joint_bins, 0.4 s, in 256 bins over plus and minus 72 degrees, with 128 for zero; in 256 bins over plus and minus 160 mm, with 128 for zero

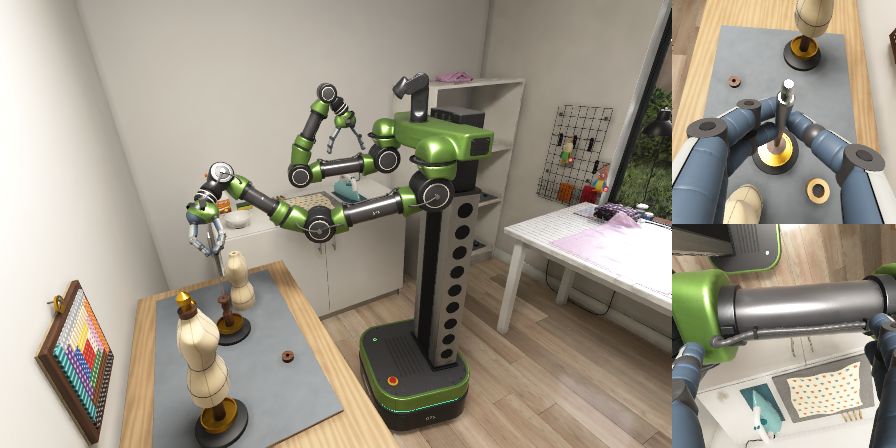R joints 2 79 131 1 110 -1, 252 -230 1283, 0 0 -100, 100 0 0, 126, tips 0 -75 146, 12 74 147, -12 74 147. L joints -10 69 59 -48 -91 166, 770 278 1153, -14 70 -71, 98 20 0, 3, tips 0 10 146, 12 -9 148, -12 -11 147. Torso joints 485. Base. Camera 575 1137 1599, -17 -89 -43, -98 21 -5

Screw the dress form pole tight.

128 128 128 128 128 128 255 128 128 128 128 128 128 128 128 128 129 119 148 140 129 110 1 128 103 111 128 148 116 128 148 116 128 128 128 128
